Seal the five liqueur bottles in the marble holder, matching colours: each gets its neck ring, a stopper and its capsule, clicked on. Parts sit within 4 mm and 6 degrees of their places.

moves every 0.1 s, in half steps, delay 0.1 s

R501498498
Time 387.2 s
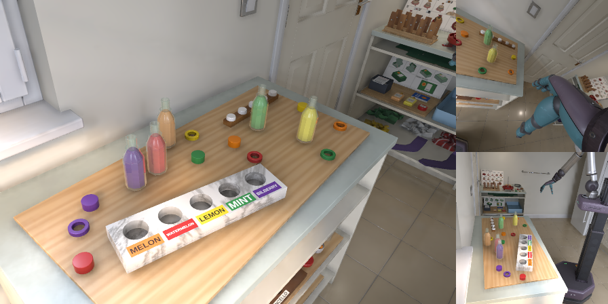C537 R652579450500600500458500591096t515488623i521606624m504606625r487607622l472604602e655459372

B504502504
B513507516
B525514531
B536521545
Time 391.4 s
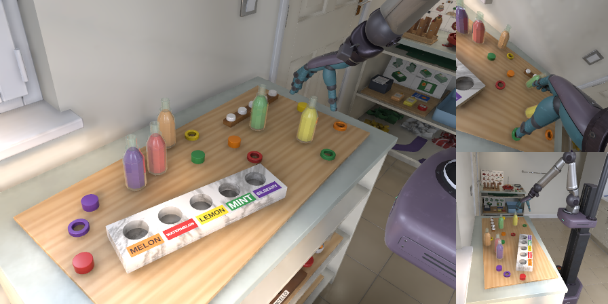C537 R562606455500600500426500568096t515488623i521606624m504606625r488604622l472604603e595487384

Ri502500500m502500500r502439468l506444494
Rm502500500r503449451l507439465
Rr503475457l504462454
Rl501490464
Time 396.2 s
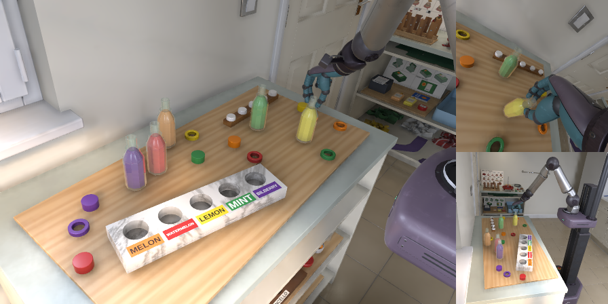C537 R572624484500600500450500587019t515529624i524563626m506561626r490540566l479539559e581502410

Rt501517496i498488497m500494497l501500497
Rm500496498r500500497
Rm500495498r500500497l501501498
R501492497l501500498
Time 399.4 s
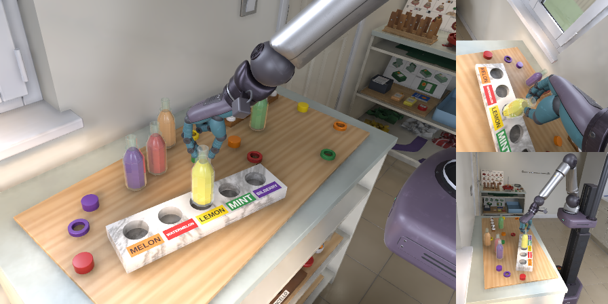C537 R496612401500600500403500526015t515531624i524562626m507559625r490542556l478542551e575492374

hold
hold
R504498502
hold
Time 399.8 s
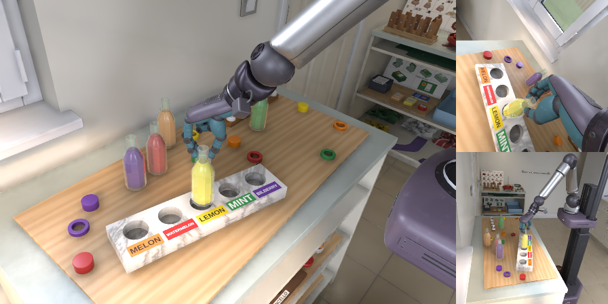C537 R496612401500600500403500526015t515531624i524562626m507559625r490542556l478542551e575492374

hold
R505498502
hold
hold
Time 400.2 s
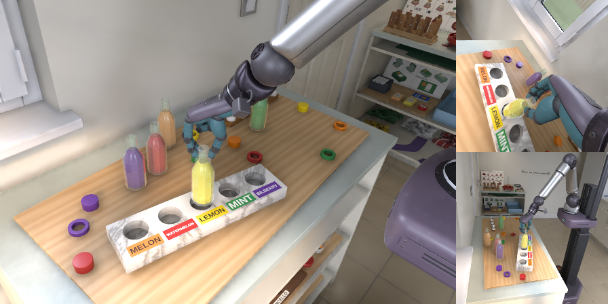C537 R496612401500600500403500526015t515531624i524562626m507559625r490542556l478542551e575492375

hold
R503498501
R503502501
R501506502
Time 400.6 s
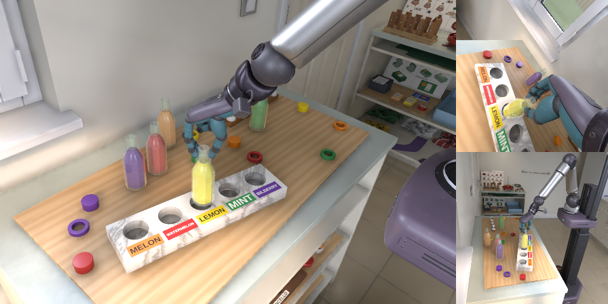C537 R496613401500600500403500526015t515531624i524562626m507559625r490542556l478542551e575492375

R501510502
R502512499e500506541
R504512500e505508553
R504510500e506508556
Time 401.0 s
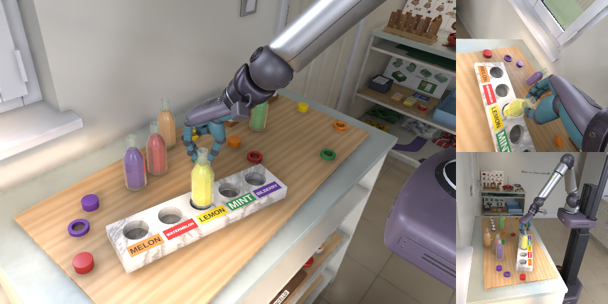C537 R496615402500600500403500526015t515531624i524562626m507559625r490542556l478542551e575493381

R504512500e506510552
R504512500e503512546
R504512500e502514545
R503510501e503512542
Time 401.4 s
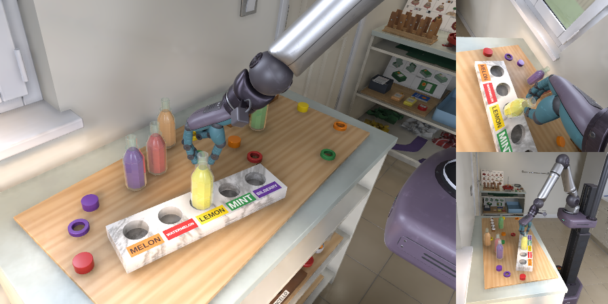C537 R496617402500600500403500526015t515531624i524562626m507559625r490542556l478542551e576495390

R504510500e501514538
R503510501e499514535
R504512500
R503512501
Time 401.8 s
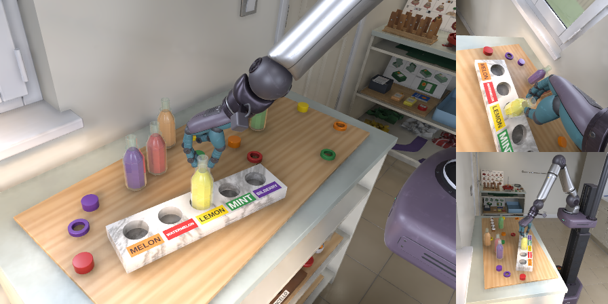C537 R496620402500600500403500526015t515531624i524562626m507559625r490542556l478542551e576497397

hold
hold
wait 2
Rt501512497i499491497m499497498
R504496500t500501500i500499500m500499500
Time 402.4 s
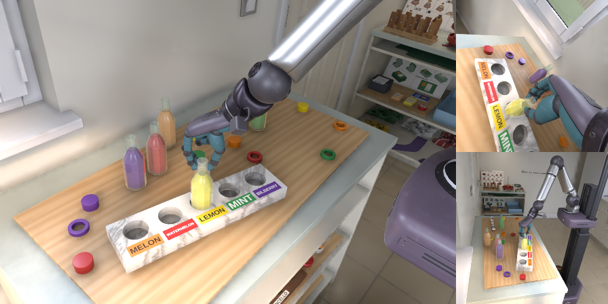C537 R496621402500600500403500526015t515531624i524562626m506559625r490542556l478542551e576498399

R504492500t500498500i500502500m500502500
R504488500t500497500i499504500m501504500
R504482500t500492499i500510499m500511499r500499502l500499501
R503478498t501486500i500514499m500518500r500499504l500498504
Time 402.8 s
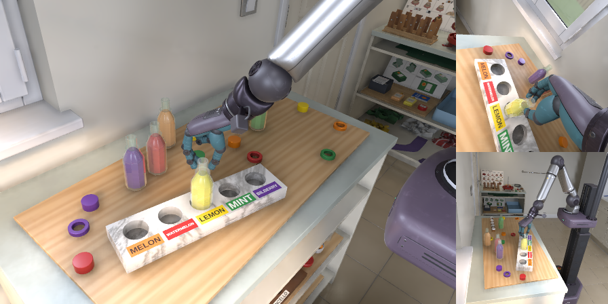C537 R496620402500600500404500526022t515527624i524565626m507563625r490542556l478542551e576497397

R503474501t500491500i500510499m500514500l501497504e486476407
R498466504500498500500m500506500r500499506l501498505e477478370
R483454519500496500500r500499505l501500503
R466446538499492503500i500499500m500499500r500499504l500500503
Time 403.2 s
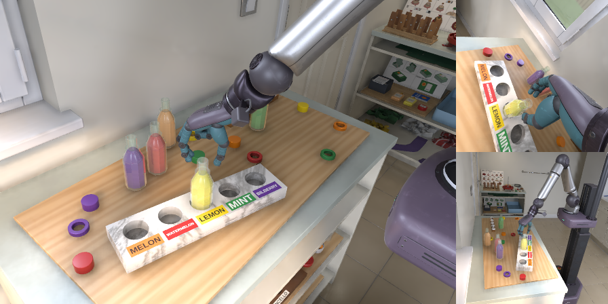C537 R496616402501600500403501526045t515517624i524577625m507577625r490541562l479539556e574494379

R448452566500488500500l500500503
R436466587500484500500r500500502l500500502
R424478598502480499500
R421486600500480500500l500500501
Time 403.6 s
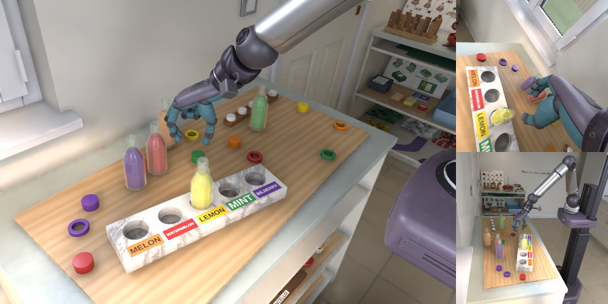C537 R486608413500600500402500518045t515517624i524576625m507577625r490540565l478539559e566498375

R419496601500480500500e433564561
R422504597501480502500
R430520588501482502500
R444532571501486502500
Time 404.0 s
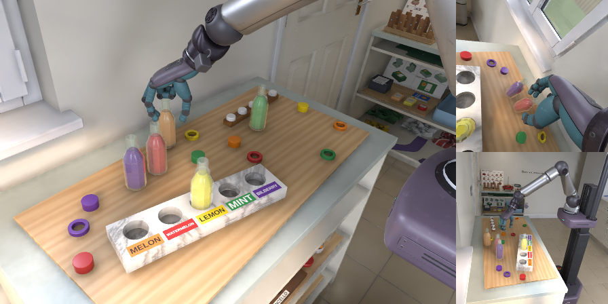C537 R471608430501600500400501506045t515517624i524576625m507577625r490540566l478539560e554510385

R464538546501490502500
R483534523
R496522509
R502510503
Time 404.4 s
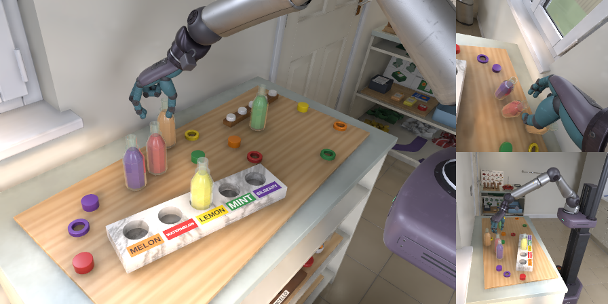C537 R465614438501600500400501500045t515517624i524576625m507577625r490540566l478539560e549517391

hold
hold
hold
hold
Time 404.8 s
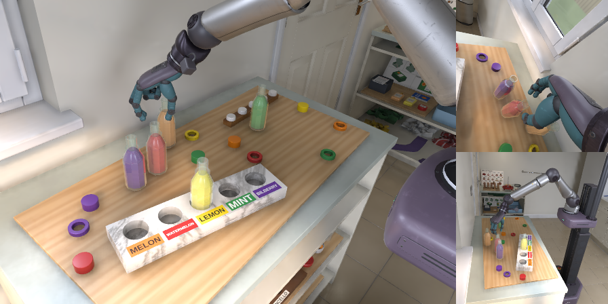C537 R465615438500600500400500500045t515517624i524576625m507577625r490540566l478539560e549518391

hold
hold
R502496499
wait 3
R502510499t500505500i500496500m500496500
R502522499i500495500
R502534499t500505500m500496500
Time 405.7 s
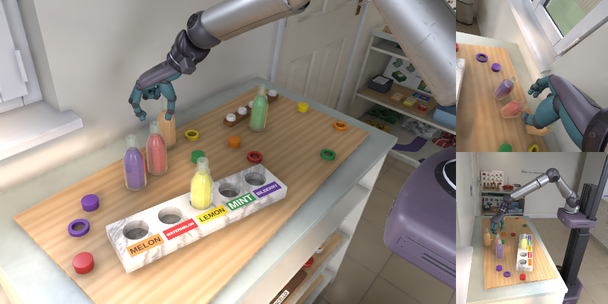C537 R465616438500600500400500500040t515519624i524574625m507575625r490540566l478539560e549518391

R503538501t500504500i500496500m500496500
R503534501t500504500i500496500m500496500
R503524501t500504500i500496500m500496500
R503512501t500504500i500496500m500496500
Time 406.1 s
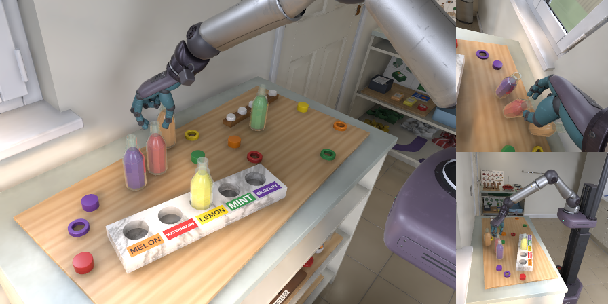C537 R465622438500600500400500500031t515524624i524569625m506570625r490540566l478539560e548521393

Rt500504500i500496500m500496500
Rt500504500i500496500m500496500
Rt500504500i500495500m500496500
Rt500504500i500495500m500496500
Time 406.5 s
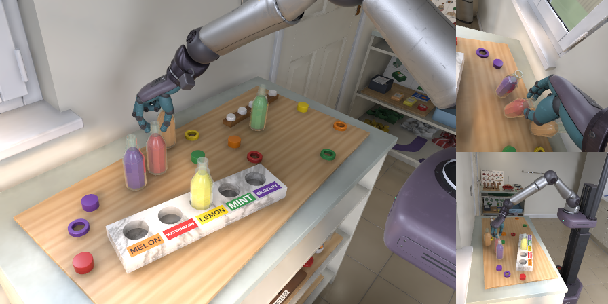C537 R464623438500600500400500500021t515529624i524564625m506565625r490540566l478539560e547521393

Rt500500499i500499500m500501500
Rt501508498i499497499m500498499r500500499l501500499
Rt502517494i499493497m499494497r500500497l501500497
Rt502522493i498489496m499490496
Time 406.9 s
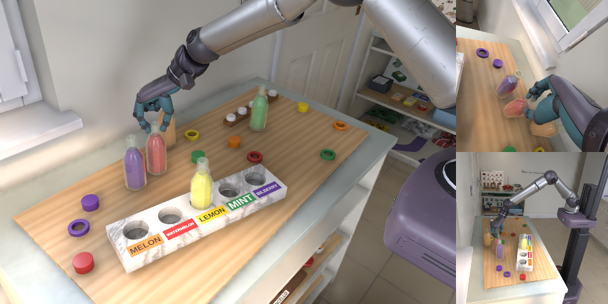C537 R464623438500600500400500500018t515530624i524563626m506564625r490540565l479539559e547521393

Rt502520493r500500497l501500497
R504492500i498489496m500490496r500500497l501500498
R504482500l501500498
R509466492r500500497l500500498
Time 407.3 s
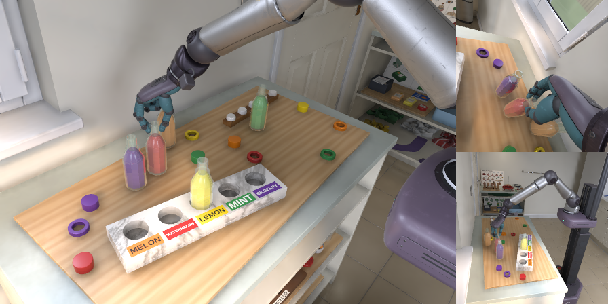C537 R465623438500600500400500500016t515532624i524562625m506563624r490540561l479539556e547521393

R519450480m500491497l500500498
R532442459r500500497l500500498e534446471
R543440434e545434461
R546444412r499501498l500501498
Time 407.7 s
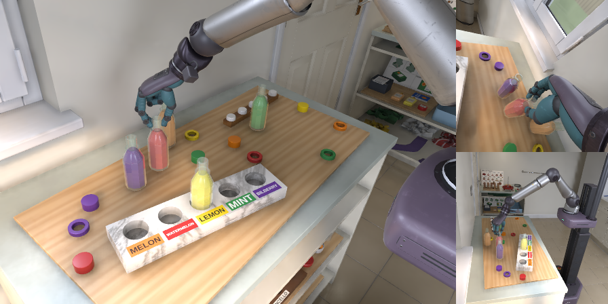C537 R467617435500600501400500500016t515532624i524562625m506563625r491540559l479539553e550516390

R544452395
R538462384
R534470382r500502499l500501499
R531476381497500499500
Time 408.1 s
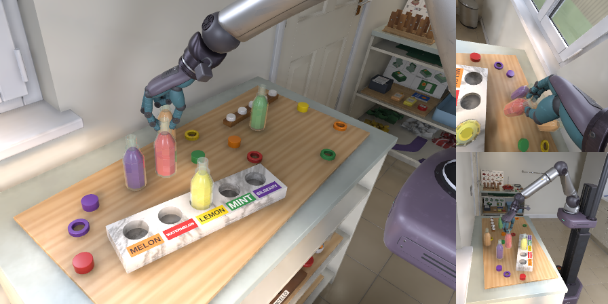C537 R474608416500600501400500500016t515532624i524562625m506563625r490541557l479540552e561502377

R530482382
R525496394
R520512410
R516526438e502496492
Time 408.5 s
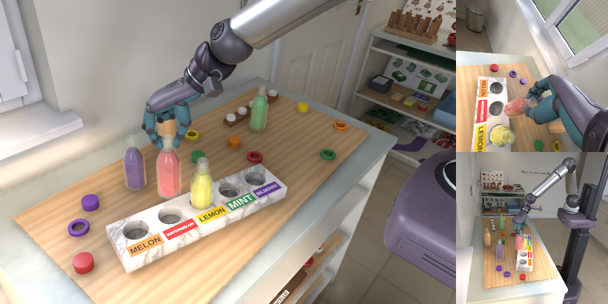C537 R479607396500600500400500500016t515532624i524562625m506563625r490542556l478541551e566497369

R511530466
R506524487
hold
hold
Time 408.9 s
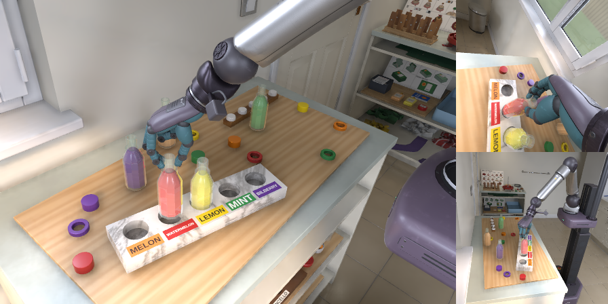C537 R480612390500600500400500500016t515532624i524562625m506563625r490542556l478541551e565497370

R504498500
hold
hold
hold
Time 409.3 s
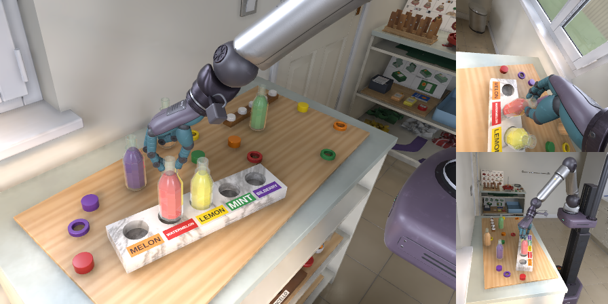C537 R480612390500600500400500500016t515532624i524562625m506563625r490542556l478541551e565497370

R501500502
R499504503
R499508503
R501510502
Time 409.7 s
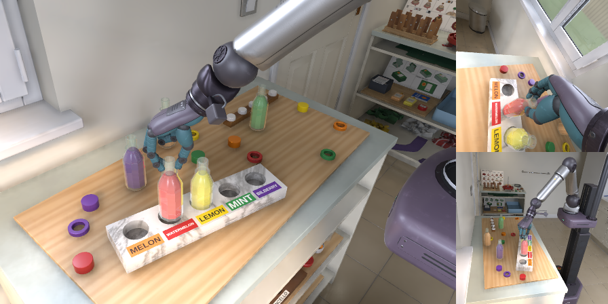C537 R480613390500600500400500500016t515532624i524562625m506563625r490542556l478541551e565498371

R503510501m499490496r500501499l500501500
R504510500
R504510500
R504510500
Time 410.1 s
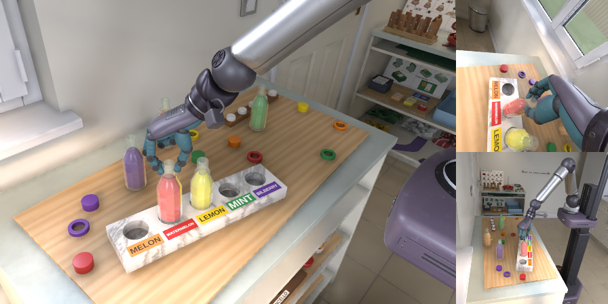C537 R480615390500600500400500500016t515532624i524562625m506563625r490543556l478542551e564499373

R503512501
R503512501
R504512500
R504510500
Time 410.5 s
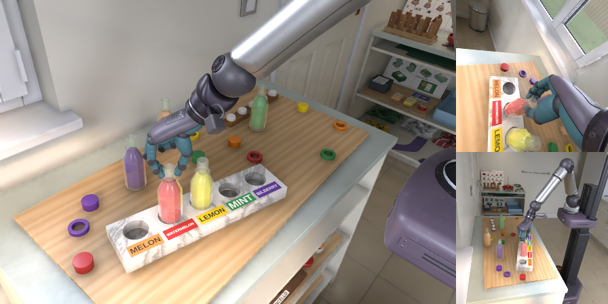C537 R480618390500600500400500500016t515532624i524562625m505563625r490543556l478542551e562500375

R504510500
R503510501
R503508501
R503504501
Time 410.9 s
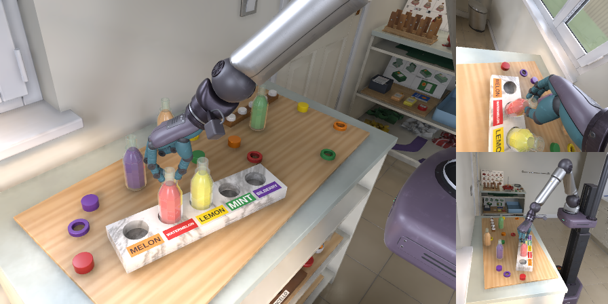C537 R480620390500600500400500500016t515532624i524562625m505563625r490543556l478542551e562501377

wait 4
R503498501
R503500501
hold
hold
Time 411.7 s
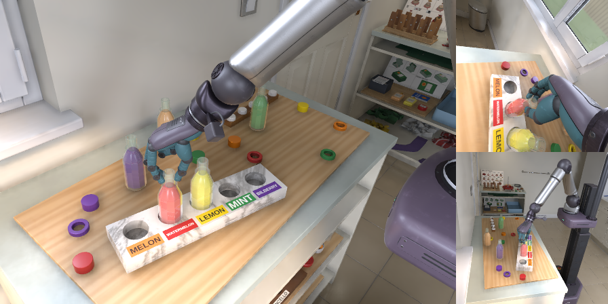C537 R479621390500600500400500500016t515532624i524562625m505563625r490543556l478542551e561501377

hold
Rt501512497i499493498m500494497
Rt500502500i500499500m500499500
R503496501t500498500i500502500m500502500
R503488501t500497500i500504500m500504500
R501470502t500493500i500508500m500508500r500499501l500499501
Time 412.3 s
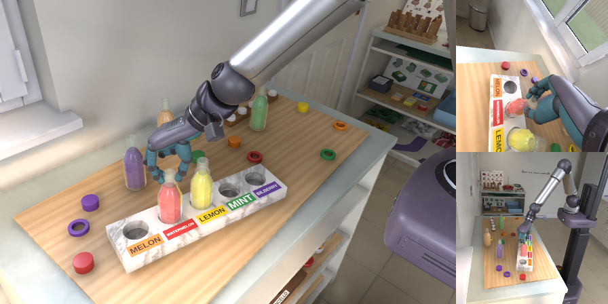C537 R480621390500600500400500500020t515530624i524564625m506564625r490543556l478542551e561501377

R498448505t500487500i500514500m500512500r500499502
R483438526501504502500t500490500i499512500r500498506l501498505
R462440551500508500500i500506500m501505500r500499504l501499503
R439456578500512500500i499500500l501499506e467526482
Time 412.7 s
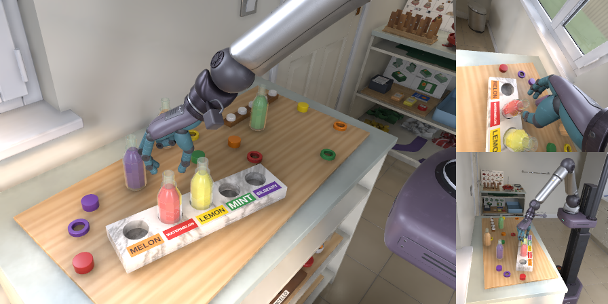C537 R478613393500600500400500501044t515518624i524578625m506576625r490541560l478540554e563499370

R423470596500516500500i500498500r500498503l500499504e446544498
R418484606500518500500r500498503l500499504e435560511
R418496606502518499500r500499503e431570521
R425514595503514501500r500500502e433576529
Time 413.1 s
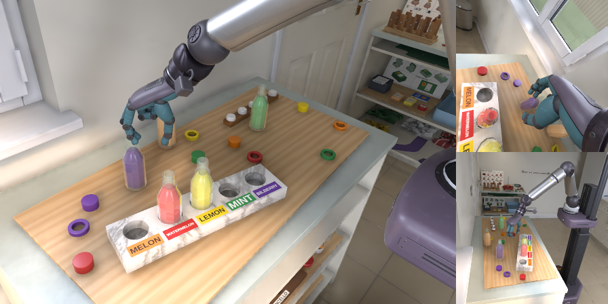C537 R464608409500600499401500510044t515517624i524576625m506576625r490539563l478539559e552509371

R439528578501512502500
R461536552r500501501
R480536530r500501501
R494524510501502502500
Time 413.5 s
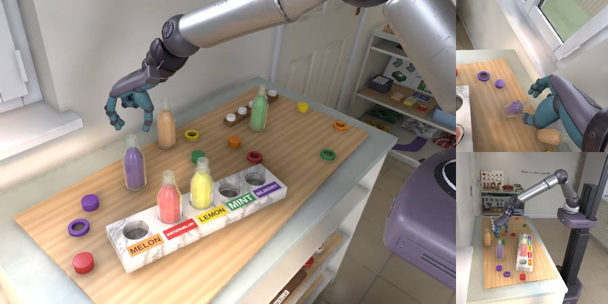C537 R454613422501600500401501517044t515517624i524576625m506576625r490540565l478539559e544519375

hold
R503502501
hold
hold
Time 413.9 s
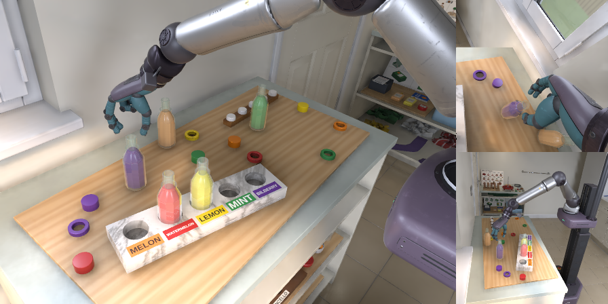C537 R453615422500600500402500517044t515517624i524576625m506576625r490540565l478539559e544520376

R503510501t500505500i500495500m500495500
R502520499
R503534498i500495500
R502536499t500504500i500495500m500496500
